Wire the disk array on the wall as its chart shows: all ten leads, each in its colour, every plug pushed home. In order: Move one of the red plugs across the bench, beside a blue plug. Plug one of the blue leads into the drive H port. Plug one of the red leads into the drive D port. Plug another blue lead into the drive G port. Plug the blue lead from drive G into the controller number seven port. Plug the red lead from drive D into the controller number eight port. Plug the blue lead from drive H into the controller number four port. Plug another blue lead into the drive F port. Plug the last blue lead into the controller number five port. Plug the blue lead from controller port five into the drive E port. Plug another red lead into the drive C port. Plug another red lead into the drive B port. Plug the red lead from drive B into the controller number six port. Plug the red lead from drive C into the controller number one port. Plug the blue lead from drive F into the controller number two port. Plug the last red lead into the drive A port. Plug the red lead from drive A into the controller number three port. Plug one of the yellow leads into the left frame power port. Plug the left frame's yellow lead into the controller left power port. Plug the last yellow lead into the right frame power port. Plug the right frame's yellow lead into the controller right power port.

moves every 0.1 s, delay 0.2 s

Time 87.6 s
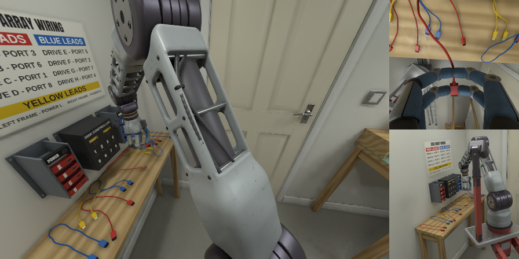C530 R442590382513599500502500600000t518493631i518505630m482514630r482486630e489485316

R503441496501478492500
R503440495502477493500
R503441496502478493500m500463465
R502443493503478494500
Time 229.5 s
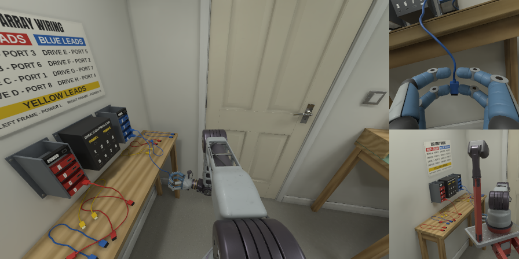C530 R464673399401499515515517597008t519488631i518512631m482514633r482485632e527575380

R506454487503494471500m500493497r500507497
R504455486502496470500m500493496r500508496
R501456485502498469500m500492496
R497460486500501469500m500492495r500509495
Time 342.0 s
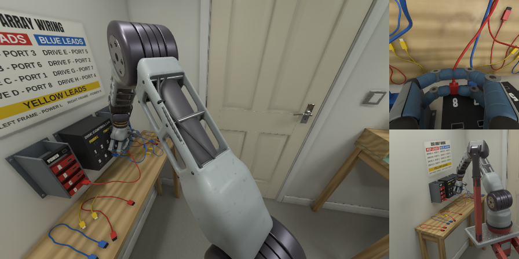C530 R411610389481598495484492402000t518493628i518504628m482513630r482485630e476500330

Rt501490503i500514503m500503501
Rt501495501i500508501m500503500r500498500
Rt500499500i500502500r500499500
Rt500501500i500499500m500502501
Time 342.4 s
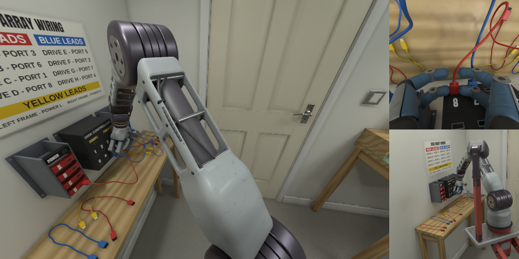C530 R411610389481598495483492402020t519482631i518518631m482516630r482483630e476500330

Rr500501500
R499500500500500499500m500501501
R500498500i500499500
R501495500501500499500
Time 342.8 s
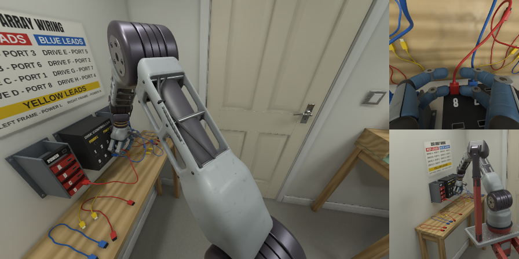C530 R411610389481598495483492402018t519483631i518517631m482517630r482484630e476501330

R503491500m500500501
R503489499m500499500
R504490499
R504493499
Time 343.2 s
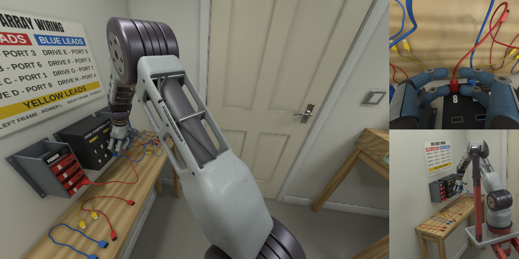C530 R412607389482598496483493402017t519483631i518516630m482517631r482484630e477499329

hold
R501499500
hold
hold
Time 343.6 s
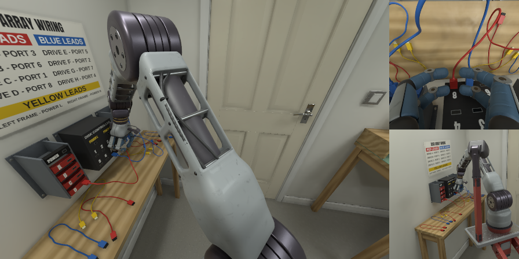C530 R413605389482598496483493402017t519483631i518516630m482517631r482484630e478498328

hold
hold
hold
R499500499
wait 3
R504491500501500499500t500499500i500502500m500501500r500498500
R509480499502500497500
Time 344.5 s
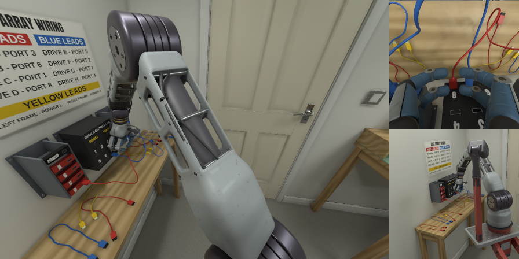C530 R413605389482598496483493402017t519483631i518516630m482517631r482484630e478498328

R521467498503500494500i500501500
R529463498503500492500
R529467498502500493500
R521479499501500495500
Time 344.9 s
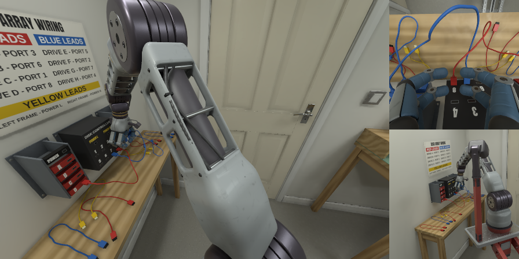C530 R421593388489599500483498401020t519482631i518518631m482518631r482482630e483491323

R512491499
hold
R500500500
hold
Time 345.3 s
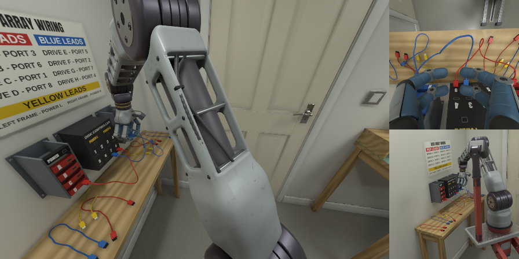C530 R427588388493600501483500401020t519482631i518518631m482518631r482482630e487488320

B501501500
B505505493
B514512481
B525521467
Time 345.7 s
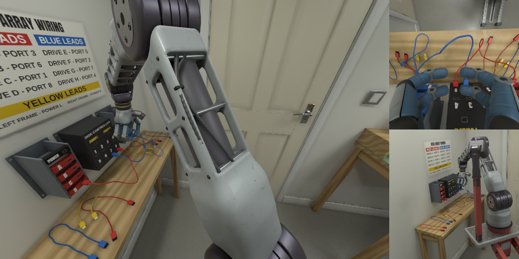C530 R426588388493600501483500401020t519482631i518518631m482518631r482482630e487488320

B534530455
B541537445
B544543438
B544548434
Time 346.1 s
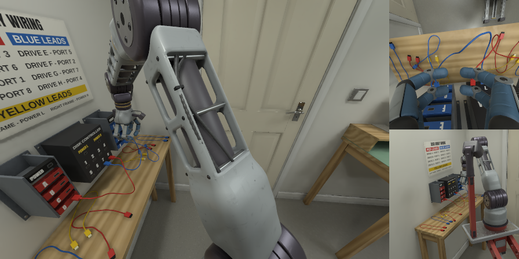C530 R426588388493600501483500401020t519482631i518518631m482518631r482482630e487488320

B542550434
B538549437
B531546444
B524539453
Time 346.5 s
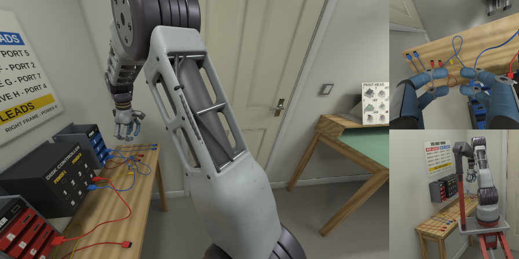C530 R427588388493600501483499401020t519482631i518518631m482518631r482482630e487488320

B517529465
B510518479
hold
hold
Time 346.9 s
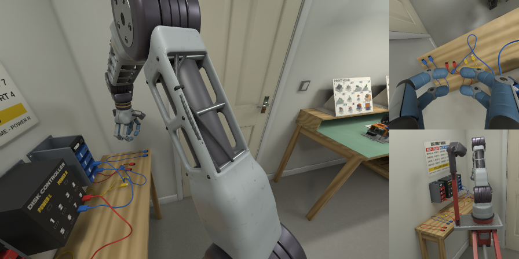C530 R427588388493600501483499401020t519482631i518518631m482518631r482482630e487488320

hold
hold
hold
R498506501500502501500
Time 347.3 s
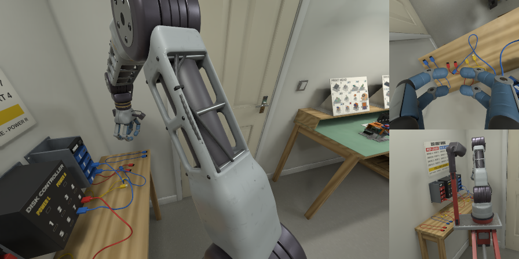C530 R426588388493600501483499401020t519482631i518518631m482518631r482482630e487488320

R495514503500504501500
R490529505501508502500
R485540507501512503500
R481552509501515505500
R478558511502517505500
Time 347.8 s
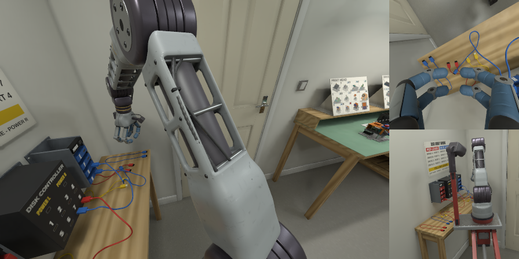C530 R423596389491600502475500403020t519482631i518518631m482518631r482482630e483492324

R475558511503518505500
R471554510503518505500
R464545509503518504500
R457537508502517503500
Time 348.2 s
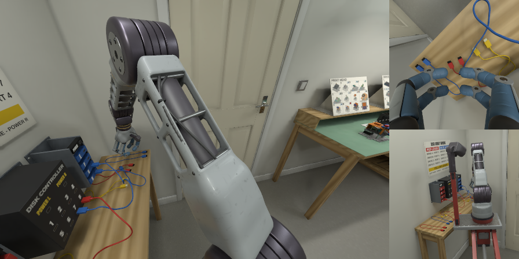C530 R414619394486599507452500412020t519482631i518518631m482518631r482482630e473504332

R456528506502513502500
R461522506502510501500
R473515506501506501500
R485512506
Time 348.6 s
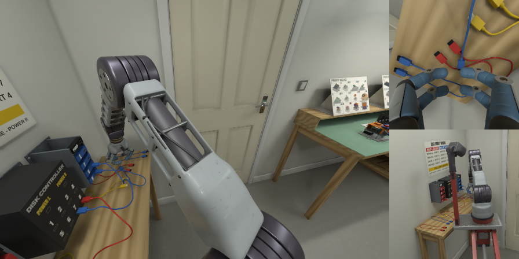C530 R395634397485598514434500425020t519482631i518518631m482518631r482482630e461519335

R494506503
R498503501
R500500500
hold
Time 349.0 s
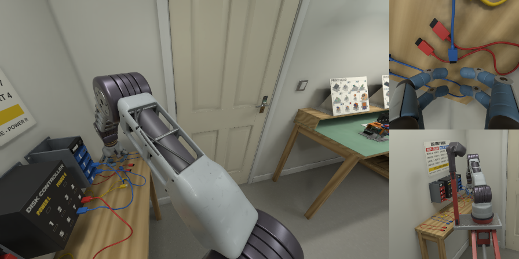C530 R391638399485598514432500427020t519482631i518518631m482518631r482482630e458523336

hold
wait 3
R501500500
hold
R501500501
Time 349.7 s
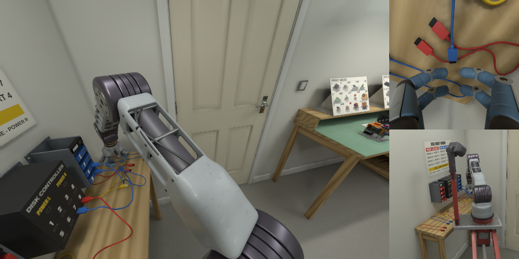C530 R391638399485598514432500427020t519482631i518518631m482518631r482482630e458523336

hold
hold
R502501497498500497500
R506502494494500494500
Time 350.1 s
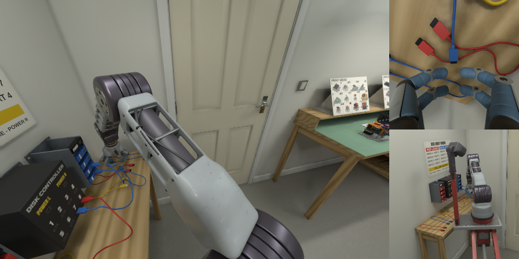C530 R392638399485598514432500427020t519482631i518518631m482518631r482482630e458523337

R511503491489500488500
R515504488485500483500
R516506486483500482500
R515506486485500483500
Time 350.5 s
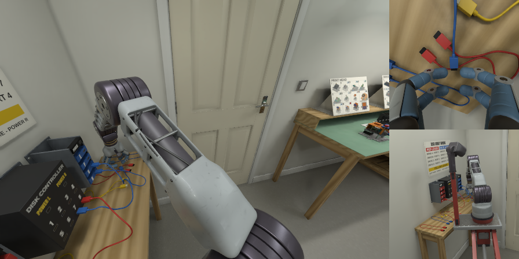C530 R396639395500600500432500427020t519482631i518518631m482518631r482482630e456529339

R513508489489499488500
R509509492494499493500
R506508496
R503506497
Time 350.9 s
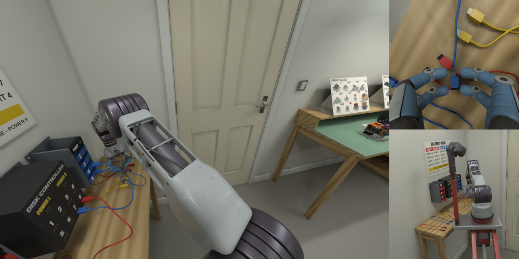C530 R402642390517597485433500426020t519482631i518518631m482518631r482482630e453539341

hold
hold
hold
hold
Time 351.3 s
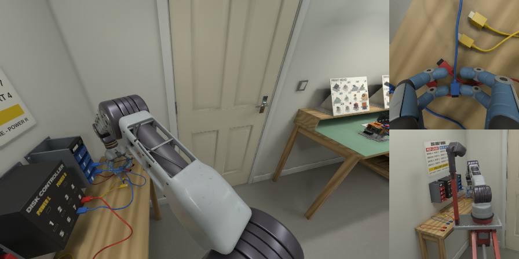C530 R403643389518597484433500426020t519482631i518518631m482518631r482482630e453539341

Rt500504500i500497500m500496500r500503500
Rt500506500i500495500m500495500r500505500
Ri500495500m500495500
Rt500500499i500498499m500497498r500502499
Rt500504496i500491494m500489493r500510494
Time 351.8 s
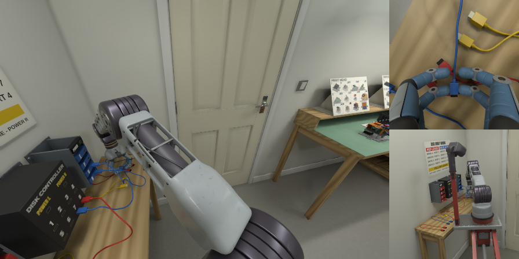C530 R403643389518597484433500426010t519488631i518514631m482515631r482485631e453539341

Rt500510492i500483488m500480486r500519487
Rt500512492i500481487m500478485r500522485
Rt500508495i500488493m500478485
R502498501t500504498i500493496m500482489r500518488
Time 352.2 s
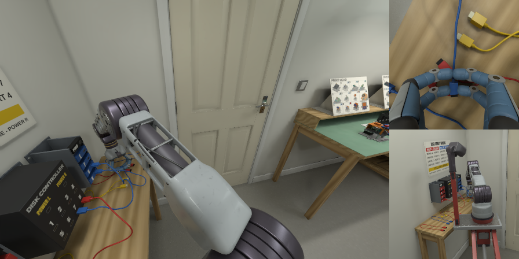C530 R403643389518597484433500426000t519493626i518505625m482513630r482485630e453539341

R506495503500501500500t500500501i500498499m500488493r500513493
R514491507t500494505i500508505m500499501r500503501
R524490512500502501500r500504500
R532492515502503502500r500504500
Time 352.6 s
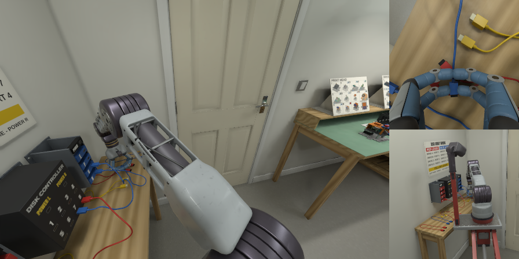C530 R405641391517597484432500427000t519491628i518506626m482513630r482485631e455537342

R537498517503503503500t500500501i500502502m500498500r500504500
R534504515504503504500m500497499r500504499
R527510512505502505500m500496499
R517511507504501504500
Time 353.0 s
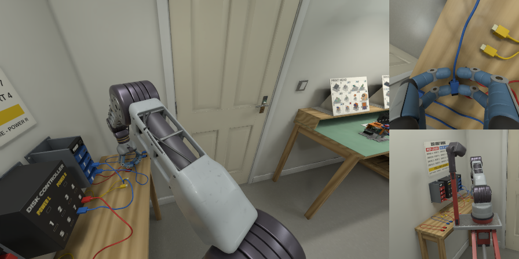C530 R419640397513598487429500430008t519488631i518512631m482515632r482487632e463528345

R508509504m500495498r500504498
R502506501501500501500m500495497
Rm500494497
hold
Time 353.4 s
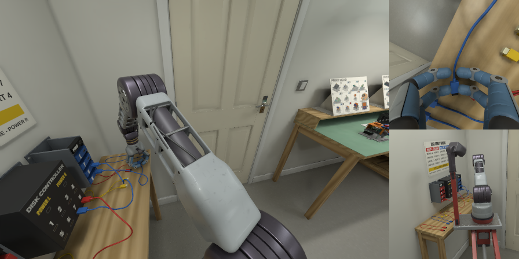C530 R423643399508599491428500430008t519488631i518512631m482514631r482486632e466525346

Rr500506497
Rm500494498
hold
Rr500506497
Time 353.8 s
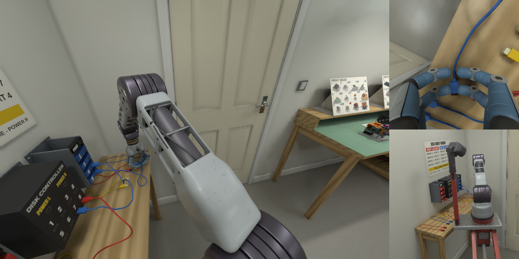C530 R423644399508599491428500430008t519488631i518512631m482514631r482486632e466525346

Rm500493497r500506496
Rr500507496
hold
Rm500492497
hold
Rr500508496
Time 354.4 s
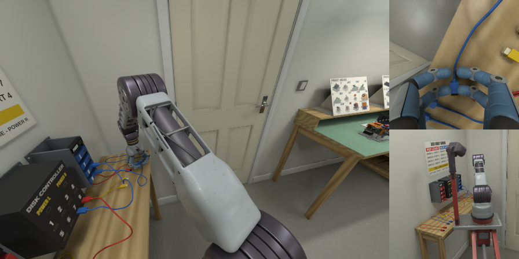C530 R424644399508599491428500430008t519488631i518512631m482514631r482487631e466525346

R500501500m500492496
Rr500508495
Rt500498500i500502500m500493496r500507496
Rt500494500i500505500m500497496r500503496
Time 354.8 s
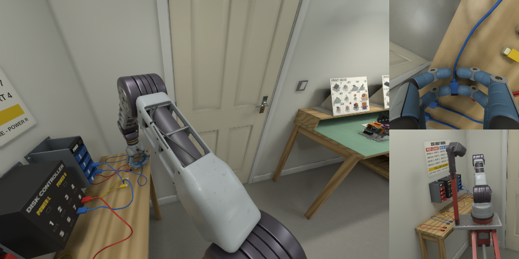C530 R423644399508599491428500430008t519488631i518512631m482513631r482486631e466525346

Ri500506500m500499496r500502496
R500500500501500500500r500501496
R500500500502500501500m500500498r500500498
R500500499503500503500m500500499r500499499
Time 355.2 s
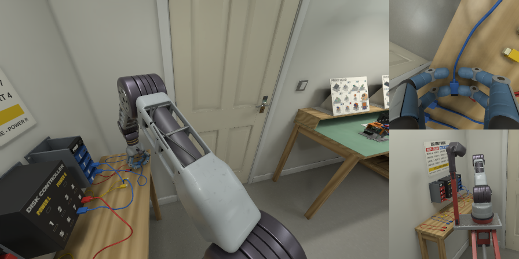C530 R424644399508599491428500430018t519483631i518517631m482514629r482486629e466525346

R501500499505500506500m500501500r500499500
R503501499508501508500m500502501r500498501
R503503498509501509500m500503503r500497503
R502503498507500507500
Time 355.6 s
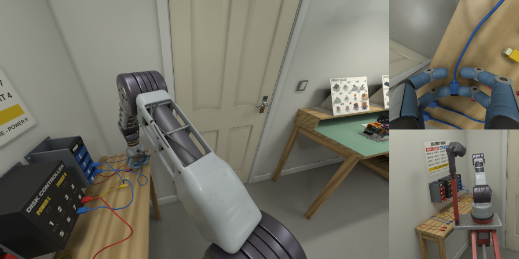C530 R424644399503600497428500430020t519482631i518518631m482515628r482485628e468520344

R501502499
R501502500501500501500
hold
hold
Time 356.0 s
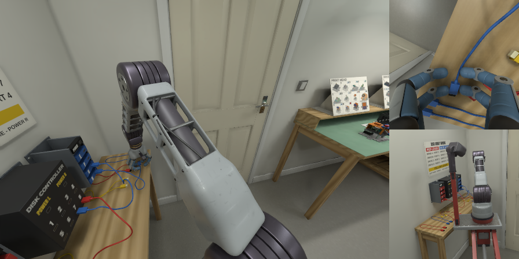C530 R424645399495600505428500431020t519482631i518518631m482517631r482482631e470517342

hold
hold
hold
Rt500499500
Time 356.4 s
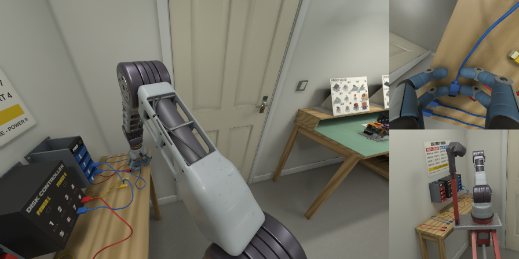C530 R424645399495600505428500431020t519482631i518518631m482517631r482482631e470517342

hold
R500500500500501500500
R499500500500504500500
R499500500501507500500
R499501499501510500500
R498501498500512500500
R498501499500511500500
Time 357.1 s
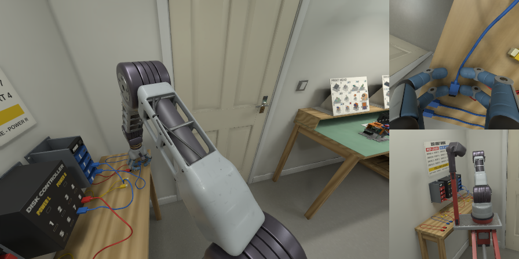C530 R424645399495600506423500436020t519482631i518518631m482517631r482482631e470517342

R498501499500508500500t500501500
hold
hold
hold
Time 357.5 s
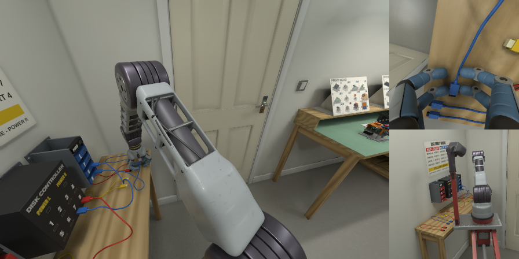C530 R423646398496600506415500447019t519482630i518518630m482517631r482482631e469517342

Rt500502500i500498500m500497500r500502500
Rt500505500i500495500m500495500r500505500
Rm500495500
Ri500495501m500499500r500500499
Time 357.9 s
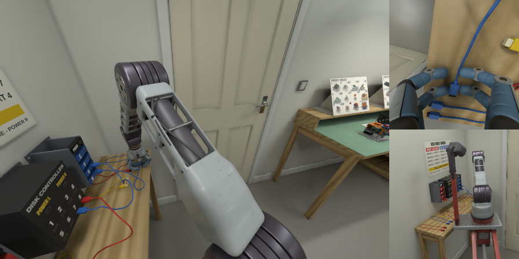C530 R423646398496600506415500447015t519485630i518516630m482516631r482484631e469517342

Rt500503500i500495500m500500499r500499499
Ri500495500
Rt500503500i500495500
Rt500503500i500495500
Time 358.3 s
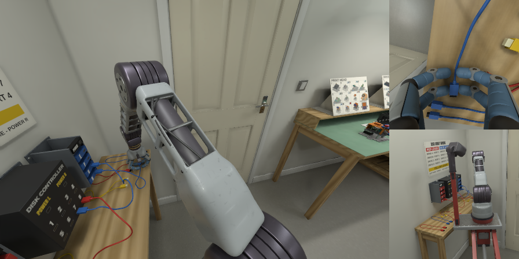C530 R423646398496600506415500447005t519489630i518510630m482515631r482483631e469517342

Rt500503500i500495500
Rt500503500i500495500
Rt500503500i500495500
Rt500504500i500497500
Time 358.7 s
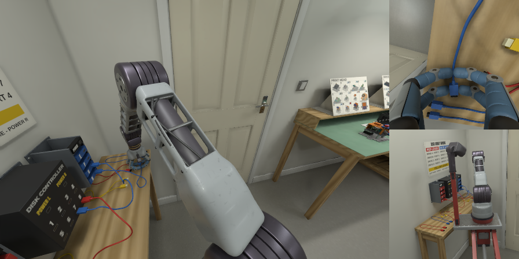C530 R423645398496600506415500447000t519491631i518506631m482515631r482483630e469517342

Rt500504497i500492495m500492497r500508497
Rt500511491i500482486m500482489r500518489
Rt500517486i500474478m500474482r500526483
Rt500518486i500474478m500475482r500526482
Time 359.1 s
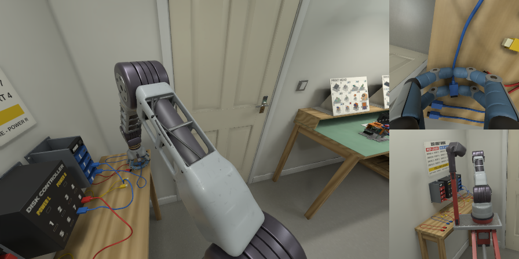C530 R423646398496600506415500447000t519492631i518505630m482513629r482485630e469517342

R500501500
hold
R500500500
R500497500
R500492500
R500485500
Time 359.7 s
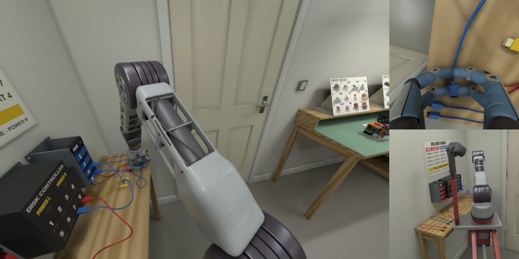C530 R424645398496600506415500447000t519492631i518505630m482512629r482485630e469517342

R500483500
R500485500i500474478
R500490500
hold
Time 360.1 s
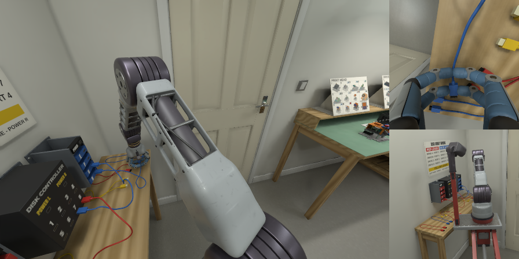C530 R423640398496600507415500447000t519492631i518505630m482512629r482485630e471513340

hold
hold
R500499500
R500498500
